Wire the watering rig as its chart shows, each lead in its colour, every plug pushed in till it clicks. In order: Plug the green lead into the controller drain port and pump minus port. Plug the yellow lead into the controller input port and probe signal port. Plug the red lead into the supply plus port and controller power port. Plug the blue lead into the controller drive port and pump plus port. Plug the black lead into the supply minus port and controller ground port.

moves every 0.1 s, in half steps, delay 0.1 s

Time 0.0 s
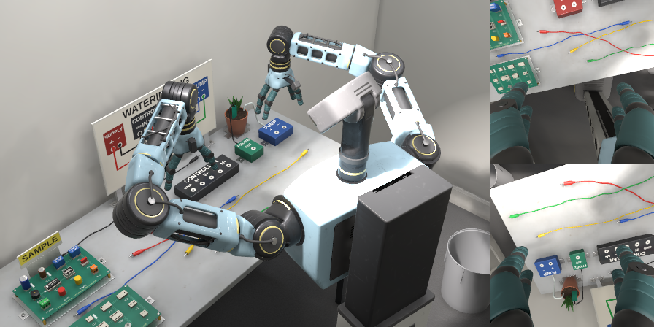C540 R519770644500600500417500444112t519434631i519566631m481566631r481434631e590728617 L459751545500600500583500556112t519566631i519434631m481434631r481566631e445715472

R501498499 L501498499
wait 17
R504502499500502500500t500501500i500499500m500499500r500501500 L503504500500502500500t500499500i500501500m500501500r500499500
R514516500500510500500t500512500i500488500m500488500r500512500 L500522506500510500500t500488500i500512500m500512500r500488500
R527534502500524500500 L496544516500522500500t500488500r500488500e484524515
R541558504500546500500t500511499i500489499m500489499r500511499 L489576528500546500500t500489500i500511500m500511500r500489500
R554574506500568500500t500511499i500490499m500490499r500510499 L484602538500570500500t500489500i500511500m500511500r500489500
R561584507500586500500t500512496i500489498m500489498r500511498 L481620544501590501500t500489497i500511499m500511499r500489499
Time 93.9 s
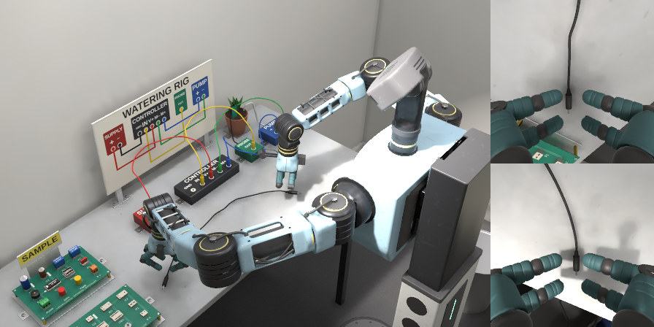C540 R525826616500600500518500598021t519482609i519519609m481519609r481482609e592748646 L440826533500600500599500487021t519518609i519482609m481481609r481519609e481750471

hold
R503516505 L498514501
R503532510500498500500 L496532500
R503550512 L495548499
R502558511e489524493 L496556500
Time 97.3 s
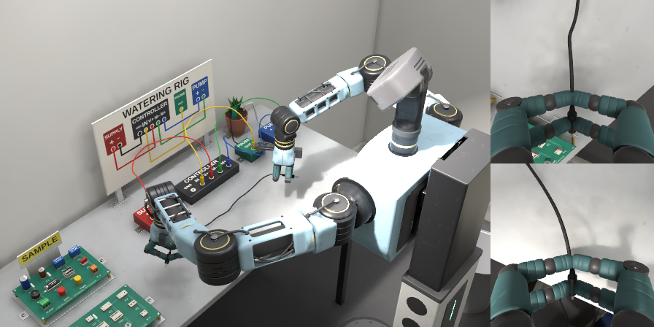C540 R522816615500600500517500599000t519496607i519505607m481509607r481491607e590744645 L442816536500600500599500486000t519504607i519495607m481491607r481509607e481747471

hold
hold
hold
B500501500
B500507500
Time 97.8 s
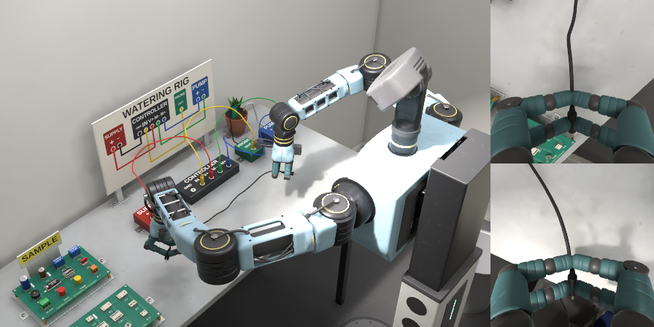C540 R521815614500600500517500599000t519496607i519505607m481509607r481491607e590744645 L442815536500600500599500486000t519504607i519495607m481491607r481509607e481747471

B500517500
B501529500
B501540500
B501549500
L500500496 B501554500
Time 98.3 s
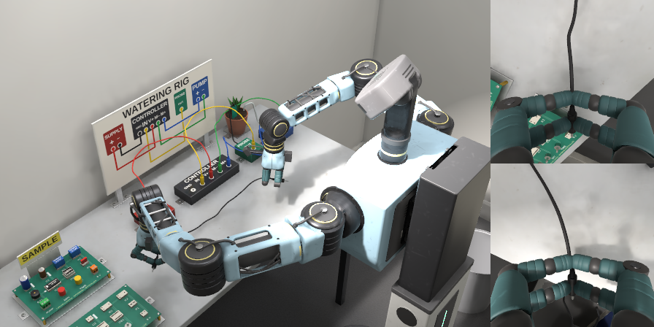C540 R512815604500600500517500599000t519496607i519505607m481509607r481491607e582744636 L433815526500600500599500486000t519504607i519495607m481491607r481509607e473747463

B501556501
B501554501
B501550500
B501544500
B501535500
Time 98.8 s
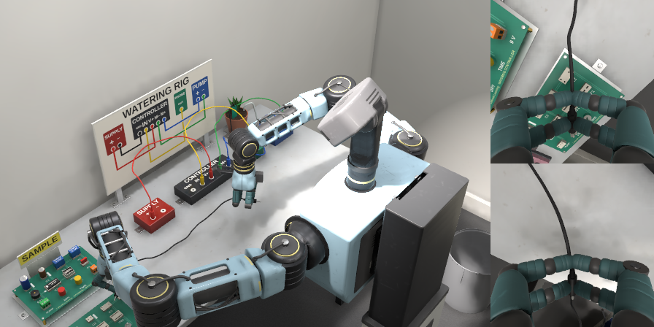C540 R490815581500600500517500599000t519496607i519505607m481509607r481491607e558744612 L410815502500600500599500487000t519504607i519495607m481491607r481509607e450747438

B501523500
B500511500
hold
hold
hold
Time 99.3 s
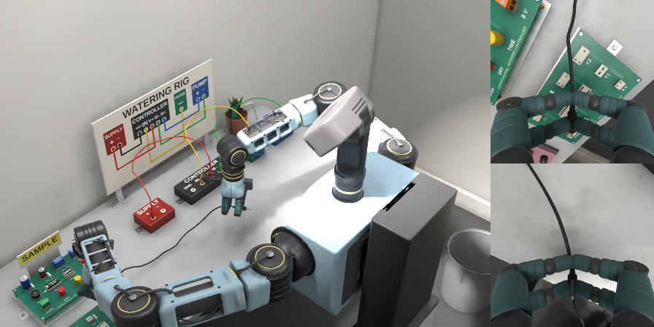C540 R486815577500600500517500599000t519496607i519505607m481509607r481491607e554744607 L407815499500600500599500487000t519504607i519495607m481491607r481509607e445747433

hold
hold
hold
hold
R499488522502504511500 L507490519513498499500
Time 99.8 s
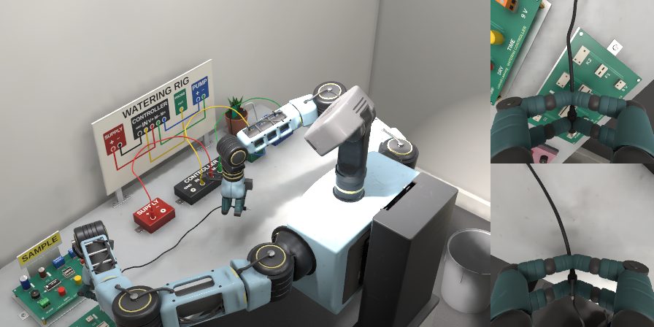C540 R485815576500600500517500599000t519496607i519505607m481509607r481491607e554744607 L406815498500600500599500487000t519504607i519495607m481491607r481509607e445747433

R493478544504510523500 L509484539528498497500
R490470564509516539500 L515476563549508492500
R489466574512522551500 L519470582563522488500
R489466574516524558500 L519466591570538484500
R488468570518524561500 L517466595574548479500
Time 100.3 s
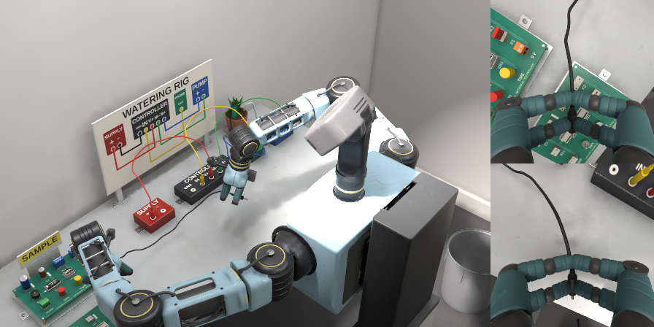C540 R483810587478597507527499596000t519496607i519505607m481509607r481491607e563742611 L409811510507596527598499480000t519504607i519495607m481491607r481509607e446748431

R486470567521526562500 L517466602575548474500
R484472563525526565500 L517466611578540470500
R482472560528526562500 L522466615579512472500
R478474553529524560500 L528468614575478474500
R475476543527522554500e519568500 L532474600565446480500
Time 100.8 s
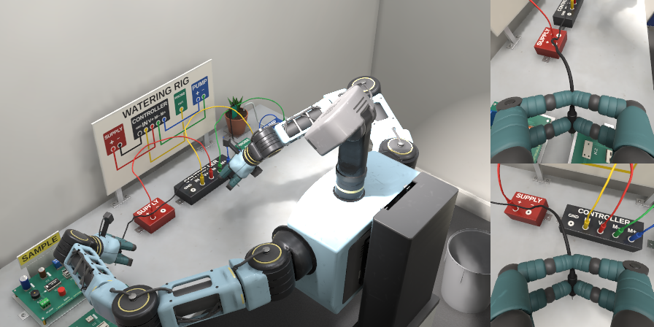C540 R478804602441575530545500589000t519496607i519505607m481509607r481491607e578745615 L413804533534566568590500456000t519504607i519495607m481491607r481509607e444753438

R476480533524520544500e510582497 L534482584553428487500
R478486522521516534500e502586492 L533488567540422493500
R481492518518512526500e497578488 L534490557533426497500
R481496511515510521500e494572485 L536488556528432500500
R481496507513510518500e490566483 L537488555526434501500
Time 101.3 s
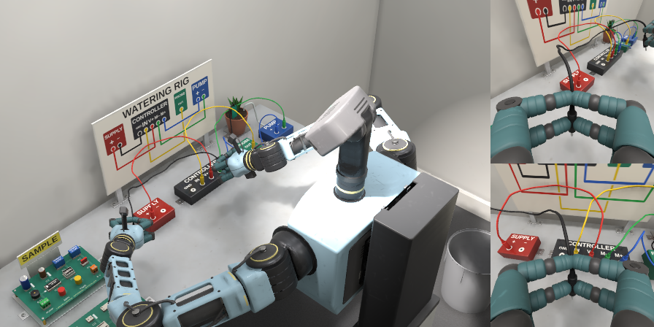C540 R472800608428551547555500584000t519496607i519505607m481509607r481491607e581759615 L418801551497537593600501503000t519504607i519495607m481491607r481509607e447757431

R481498504513510518500e488562479 L536490553524434505500e469466565
R479498501513510518500e486564476 L537496555519430508500e467488597
R477500497514510520500e482570469 L544500567518422510500e470520641
R468502493517510525500e474584457 L555504584516420511500
R454508493523512531500e466606436 L567508609515430514500
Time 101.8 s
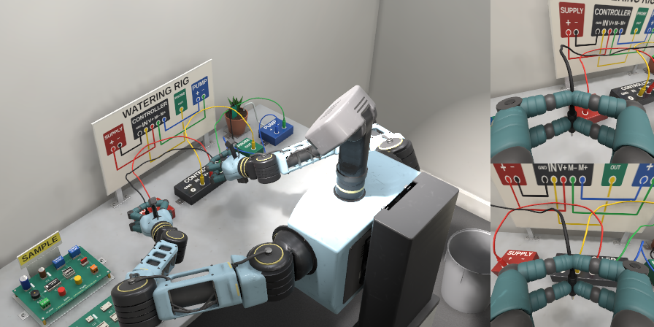C540 R467799609426537556561500580000t519496607i519505607m481509607r481491607e578773610 L425799564450521584586500551000t519504607i519495607m481491607r481509607e442754446

R439518499529514536500e461626407 L564518623515450514500e539598694
R426536516531512537500e459644366 L537536625516472516500e561616650
R427556530528510532500e460642331 L506554608515486514500e572616601
R443570534521506520500e464614326 L482566576512494512500e564590564
R467572527512504509500e468576349 L477560544507498508500
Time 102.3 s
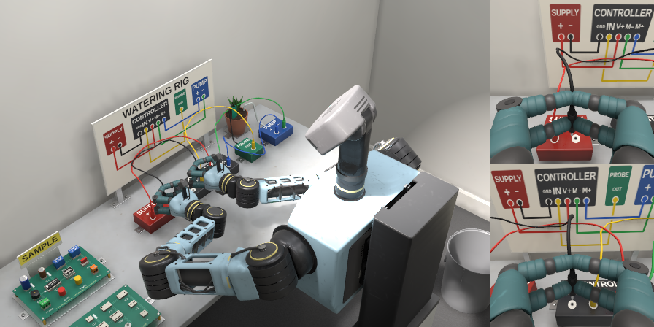C540 R452804613426507567567502574000t519496607i519505607m481509607r481491607e570799589 L431805588426506567568500574000t519504607i519495607m481491607r481509607e448773481

R487552513e479540403 L485538521
R498528504e487516452
R500508500
hold
hold
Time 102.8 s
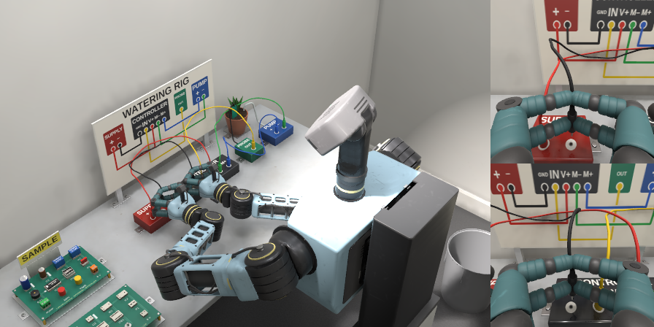C540 R450812616427503568568500574000t519496607i519505607m481509607r481491607e566808570 L428812592426503567567501574000t519504607i519495607m481491607r481509607e454780486

hold
hold
hold
R501496497 L501500497
hold
hold
R501498497 L502498499
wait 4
R502508499e494506478 L502508499
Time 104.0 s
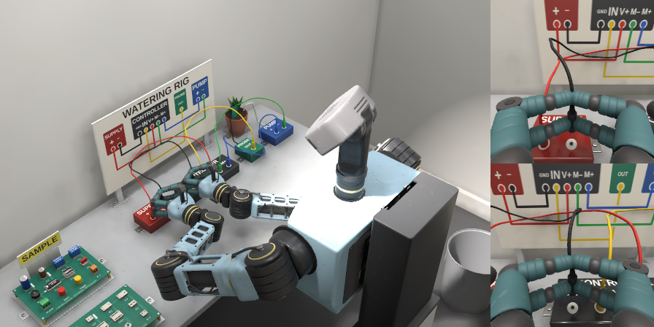C540 R449812615426503568568500574000t519496607i519505607m481509607r481491607e566808569 L428812592426503567567501574000t519504607i519495607m481491607r481509607e454780486

R502518499e490510457 L502518499
R502522499e490512448 L502522499
R503518498e490508452 L502518499
R503514498e486506450 L502514499
R503512498e485504448 L503512498
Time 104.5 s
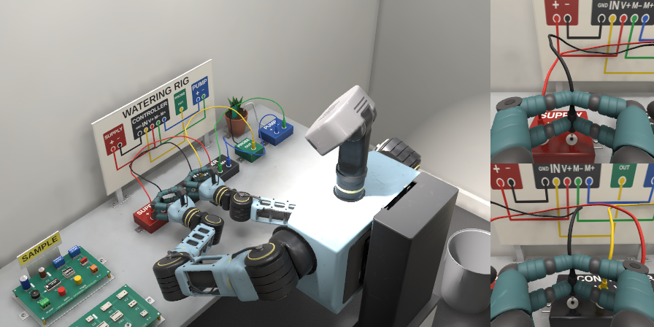C540 R449815615426503567568500574000t519496607i519505607m481509607r481491607e565810562 L428815592426503567567501574000t519504607i519495607m481491607r481509608e455781487

R502510499e486502462
Re492500479 L502504499
R502500499
hold
hold
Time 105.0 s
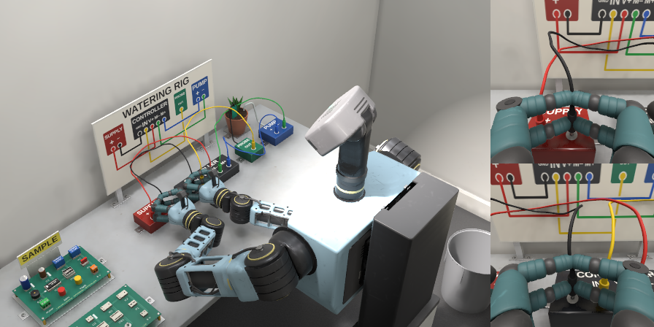C540 R449817615426503568568500574000t519496607i519505607m481509607r481491607e563811555 L428817592426503567567501574000t519504607i519495607m481491608r481509608e456782487

hold
L502506499
L502510499
L502510499
hold
hold
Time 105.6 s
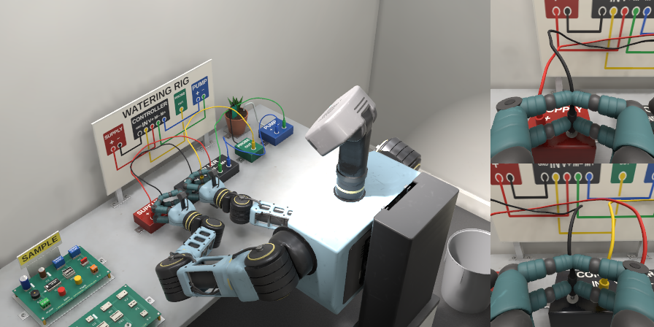C540 R449817615426503568568500574000t519496607i519505607m481509607r481491607e563811555 L428818592426503567567501574000t519504607i519495607m481491608r481509608e456783487

hold
hold
hold
R503500501
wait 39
Re497500495
hold
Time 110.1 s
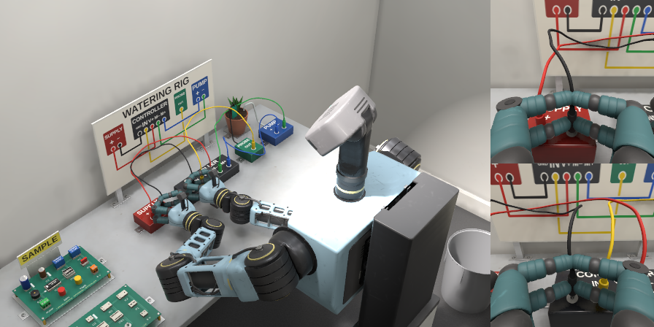C540 R449817615426503568568500574000t519496607i519505607m481509607r481491607e563811555 L428818592426503567567501574000t519504607i519495607m481491608r481509608e456783487

Re496510493 Le497508499
hold
hold
hold
Lt500485485
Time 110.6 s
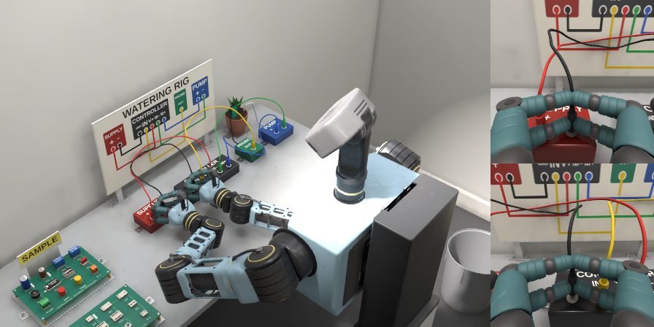C540 R449817615426503568568500574000t519496607i519505607m481509607r481491607e563812554 L428818592426503567567501574000t519504607i519495607m481491608r481509608e456784487

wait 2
R503500501
R503506501e498506501 Le498504501
R502516499e498516501 Le495510499
R502524499e498524501 Le493516497
R503526501e499526503 Le492516495
R503520501e499518503 L503500501
Re499510503
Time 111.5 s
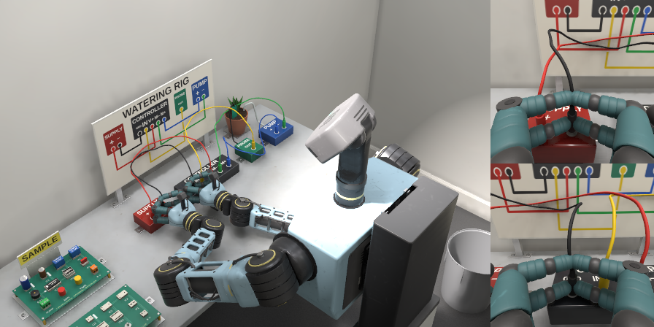C540 R449820615426502568568500574000t519496607i519505607m481509607r481491608e562815554 L428818592426503567567500574000t519504607i519495607m481491608r481509608e455786486

Lm500523473r500477473
hold
hold
R503510501 L501508502502500499500
R503508501e504500511 L501518502
R503506501 L501526502
